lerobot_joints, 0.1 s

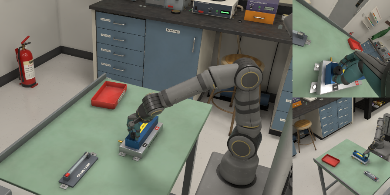R joints 5 3 29 116 -44 51 87, 455 81 85, -1 1 -100, 79 -61 -2, 31, tips 13 17 105, 18 61 106, 3 61 105. Torso joints 466. Base. Camera 43 1015 842, 32 -80 -50, -92 -40 5
{"j1.pos": 5.2, "j2.pos": 3.2, "j3.pos": 29.5, "j4.pos": 116.5, "j5.pos": -44.1, "j6.pos": 51.0, "j7.pos": 87.3, "grip.pos": 38, "thumb_x.pos": 12.9, "thumb_y.pos": 17.4, "thumb_z.pos": 104.9, "index_x.pos": 17.8, "index_y.pos": 60.8, "index_z.pos": 105.7, "middle_x.pos": 3.0, "middle_y.pos": 60.9, "middle_z.pos": 105.2, "t1.pos": 466.4, "forward.pos": 0.0, "left.pos": 0.0, "turn_left.pos": 0.0}

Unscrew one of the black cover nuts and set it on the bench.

{"j1.pos": -2.4, "j2.pos": 19.0, "j3.pos": 28.4, "j4.pos": 98.6, "j5.pos": -44.3, "j6.pos": 82.0, "j7.pos": 121.7, "grip.pos": 39, "thumb_x.pos": 13.2, "thumb_y.pos": 16.9, "thumb_z.pos": 105.0, "index_x.pos": 17.8, "index_y.pos": 60.7, "index_z.pos": 105.7, "middle_x.pos": 3.0, "middle_y.pos": 61.0, "middle_z.pos": 105.1, "t1.pos": 466.4, "forward.pos": 0.1, "left.pos": -0.1, "turn_left.pos": 0.0}
